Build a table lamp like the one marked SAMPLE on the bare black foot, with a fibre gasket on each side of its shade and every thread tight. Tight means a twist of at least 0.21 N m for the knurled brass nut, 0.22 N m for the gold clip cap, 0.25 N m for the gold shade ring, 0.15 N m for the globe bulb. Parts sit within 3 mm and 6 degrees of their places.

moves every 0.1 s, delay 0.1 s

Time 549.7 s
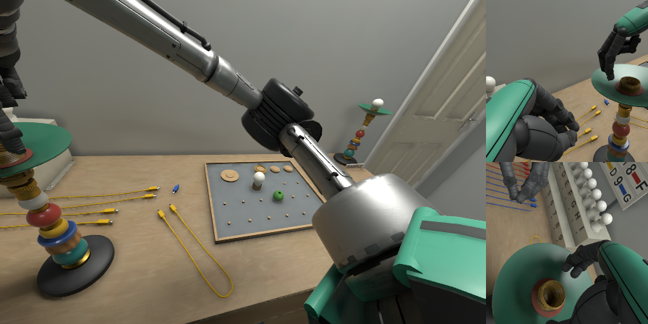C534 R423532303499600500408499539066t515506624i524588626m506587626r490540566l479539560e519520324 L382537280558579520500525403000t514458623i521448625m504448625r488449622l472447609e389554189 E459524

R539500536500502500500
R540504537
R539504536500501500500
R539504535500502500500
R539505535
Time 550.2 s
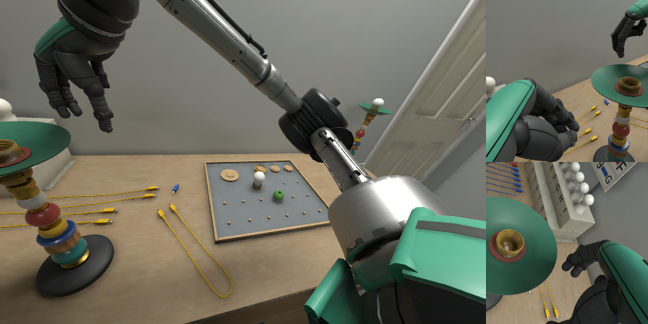C534 R441532320498600501409498541067t515506624i524588626m506588626r490540566l479539560e537524328 L382537279558579520500525403000t514458623i521448625m504448625r488449622l472447609e389554189 E459524

R539505536500501499500e539508500
R539505536500501499500e539505497
R538504536500502500500
R538504535500502500500
R539505535
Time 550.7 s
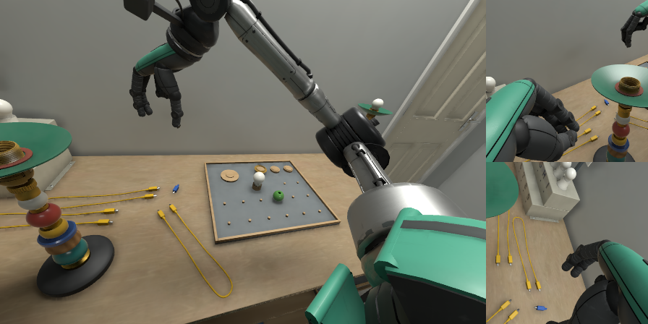C534 R462535340498600501410498544067t515506624i524588626m506588626r490540566l479539560e558529328 L382537280558579520500525403000t514458623i521448625m504448625r488449622l472447609e389554189 E459524

R539504536500501500500
R539505537500502500500
R539504536
R538504535500501499500
R538504535500502499500e519499491
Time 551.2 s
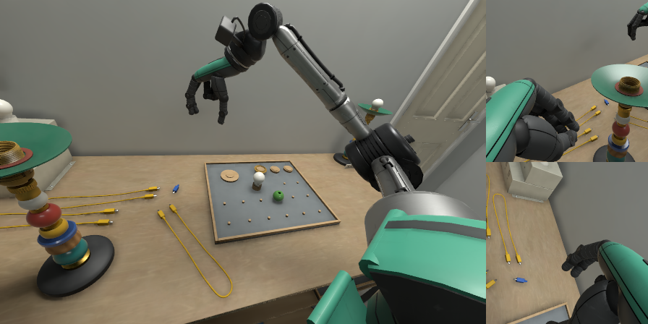C534 R483538359498600501411498546067t515506624i524588626m506588626r490540566l479539560e573533324 L382537280558579520500525403000t514458623i521448625m504448625r488449622l472447609e389554189 E459524

R538505536500502500500
R539504537
R539504536500501500500
R539505536500502500500
R538505535
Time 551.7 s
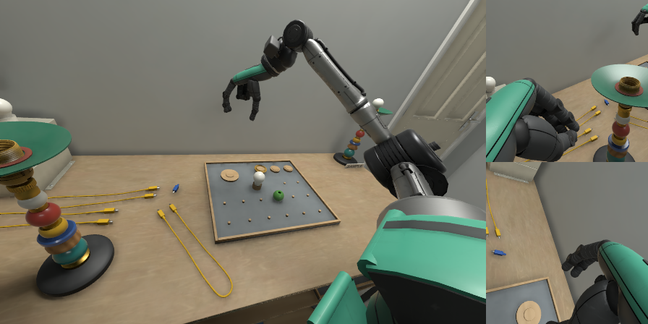C534 R507540380499600500413499549067t515506624i524588626m506588626r490540566l479539560e582533320 L382537280558579520500525403000t514458623i521448625m504448625r488449622l472447609e389554189 E459524

R538507535501502500500
R537511535
R534520533
R531528529500501500500 Lt501497500
R525537524
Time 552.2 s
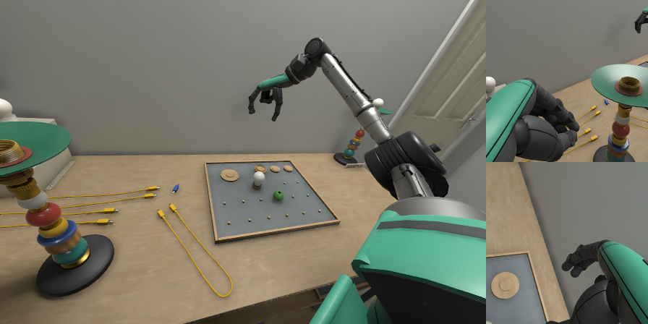C534 R525546397498600501414498551067t515506624i524588626m506588626r490540566l479539560e581534320 L382537280558579520500525403000t514458623i521448625m504448625r488449622l472447609e389554189 E459524

R519543519500501500500e505504497
R513549513 Lt501497499
R510551509501501500500
R507553506
R506552506500501500500
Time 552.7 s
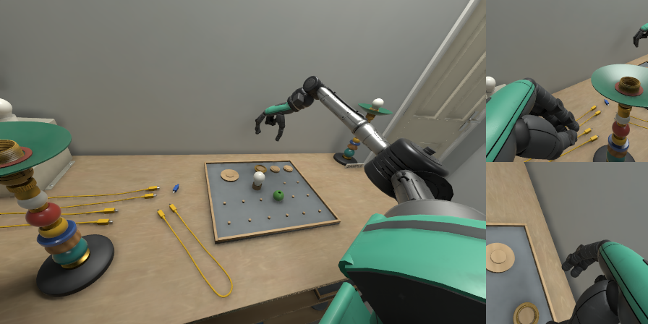C534 R535570406499600501415499552067t515506624i524588626m506588626r490540566l479539560e583537319 L382537280558579520500525403000t514457624i521448625m504448625r488449622l472447609e389554189 E459524

R506552506
R506551506
R505543504
R503532503
R502516502
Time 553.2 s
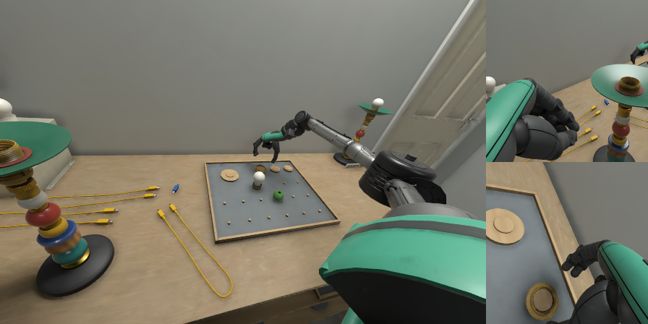C534 R538597409499600500415499553067t515506624i524588626m506588626r490540566l479539560e582543319 L382537280558579520500525403000t514457624i521448625m504448625r488449622l472447609e389554189 E459524

R501505500
hold
hold
R497508500500501501500
R495517500 Lt501498499
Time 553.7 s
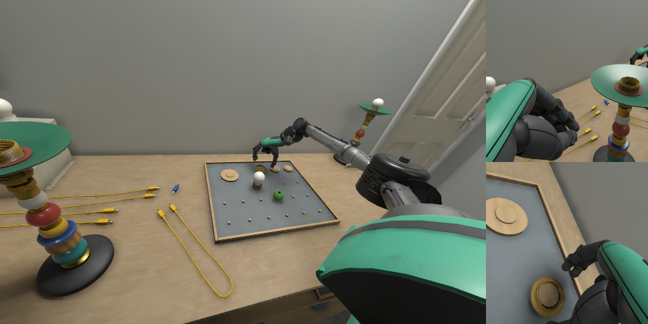C534 R539601409499600501415499553067t515506624i524588626m506588626r490540566l479539560e581545319 L382537280558579520500525403000t514457624i521448625m504448625r488449622l472447609e389554189 E459524

R496519500500500501500
R498514500
R499508500
hold
hold
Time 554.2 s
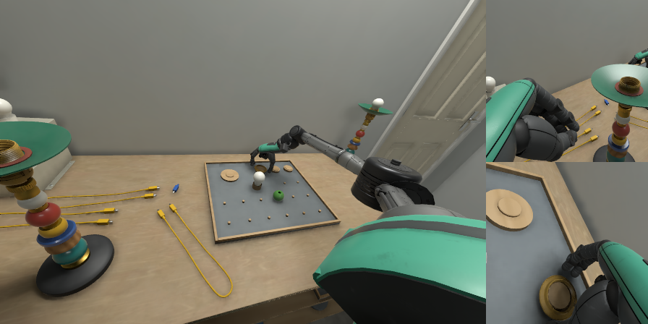C534 R537609409498600501415498553067t515506624i524588626m506588626r490540566l479539560e580548319 L382537280558579520500525403000t514457623i521448625m504448625r488449622l472447609e389554189 E459524

hold
R501501500
R500503500
R500505499
R500505499
R500505500
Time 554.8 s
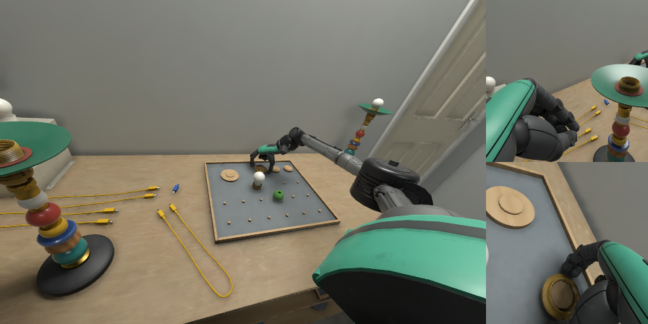C534 R537611409498600501415498553067t515506624i524588626m506588626r490540566l479539560e580548319 L382537280558579520500525403000t514457623i521448625m504448625r488449622l472447609e389554189 E459524

R500505500
R500500500
hold
hold
hold
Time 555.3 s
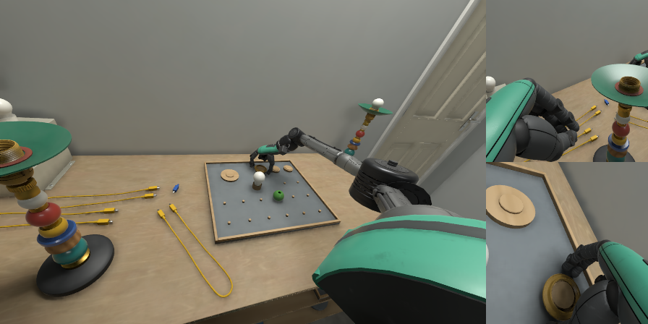C534 R537611409498600501415498553067t515506624i524588626m506588626r490540566l479539560e579548320 L382537280558579520500525403000t514457623i521448625m504448625r488449622l472447609e389554189 E459524

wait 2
R502498500t500505500i500497500m500496500
R502497500t500506500i500491500m500495500
R501497500i500496500m500495500
Rt500505500i500496500m500495500
Rt500504500i500497500m500495500
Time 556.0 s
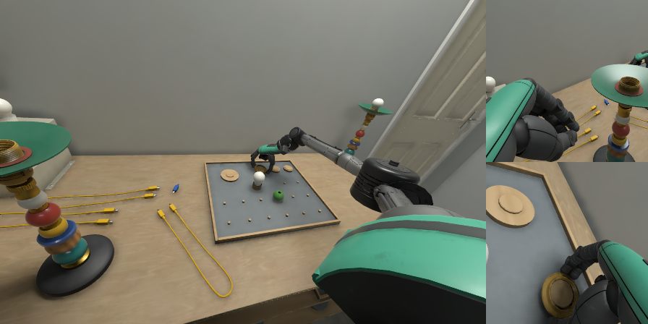C534 R537610409498600501415498553057t515511624i524582626m506583626r490540566l479539560e580548319 L382537280558579520500525403000t514457623i521448625m504448625r488449622l472447609e389554189 E459524

Rt500501500i500498500m500499500
Rt500504500i500498500m500499499r500500498l500500498
Rr500500497
Rt500505500i500498500m500498500l500500497
Rm500498500r500500497
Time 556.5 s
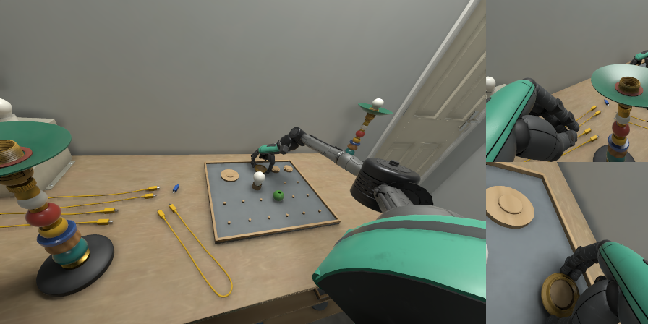C534 R537610409498600501415498553054t515512624i524581626m506581625r490540564l479539558e580548319 L382537280558579520500525403000t514457623i521448625m504448625r488449622l472447609e389554189 E459524

Ri499497500l500501498
R500498500r499501498
R501487500l500501499
R500473499
R498459497
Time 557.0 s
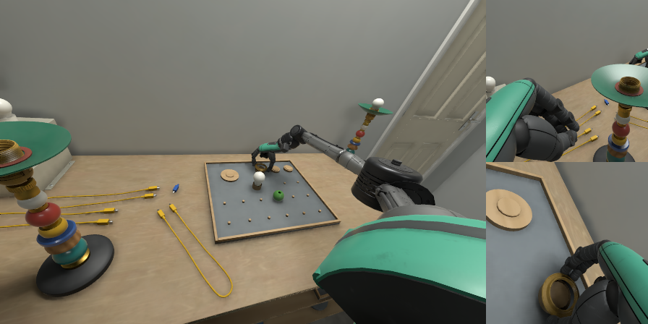C534 R538606409498600501415498553053t515512625i524581626m506581625r490541561l478540555e580547319 L382537280558579520500525403000t514457623i521448625m504448625r488449622l472447609e389554189 E459524

R497450496500499500500
R497446495
R496446495
R496446495
R496446495500499500500
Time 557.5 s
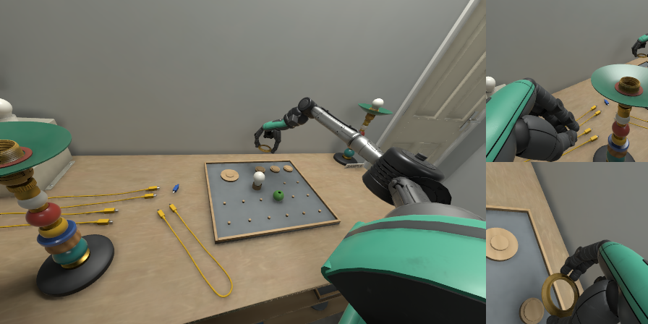C534 R535580407498600501415497553053t515512625i524581626m506581625r490541561l478540555e584541318 L382537280558579520500525403000t514457623i521448625m504448625r488449622l472447609e389554189 E459524

R495446494500499499500
R495446494 Lt501497500
R495446494e489486506
R493447492500499500500 Lt501497499
R487450487
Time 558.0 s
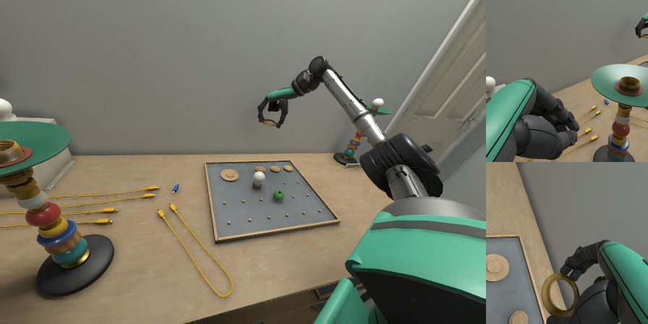C534 R532548404498600501414498552053t515512625i524581626m506581625r490541561l478540555e579533321 L382537279558579520500525403000t514457624i521448625m504448625r488449622l472447609e389554189 E459524

R481455481500498500500
R474465474500497499500
R468474468500497499500
R464486465500497500500
R462494464500497500500
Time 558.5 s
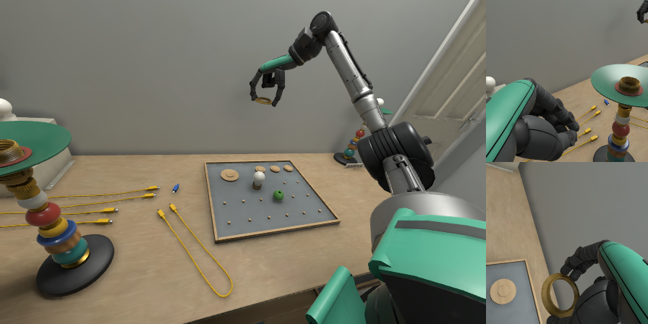C534 R519532392498600502412498548053t515512625i524581626m506581625r490541561l478540555e576530322 L382537279558579520500525403000t514457623i521448625m504448625r488449622l472447609e389554189 E459524

R461498463499496500500
R461499463499496500500e501499499
R461500463499497500500e497500501
R462500463500497501500e494500503
R461501463500496501500
